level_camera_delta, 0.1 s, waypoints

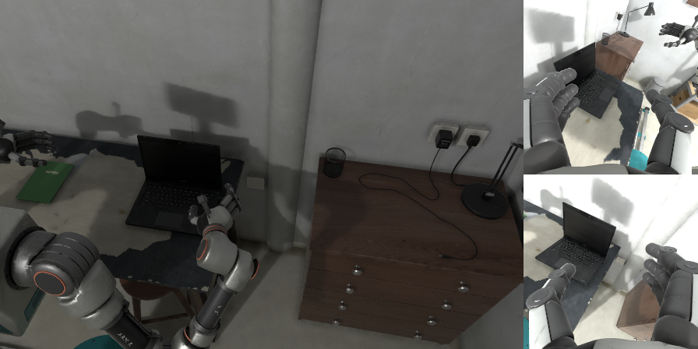R -138 885 647, -14 37 92, 92 -30 26, 97, tips 0 -60 145, 23 54 146, 0 54 146, -23 54 146. L -679 878 836, 95 28 15, 21 -20 -96, 96, tips 0 60 146, 23 -54 147, 0 -54 147, -23 -54 147. Base. Camera 1225, 0 76 64, 100 0 0

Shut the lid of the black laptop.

R486507542490507503483t500507500i500487500m500487500r500487500 L505528514487492509485t500493500i500511500m500511500r500511500
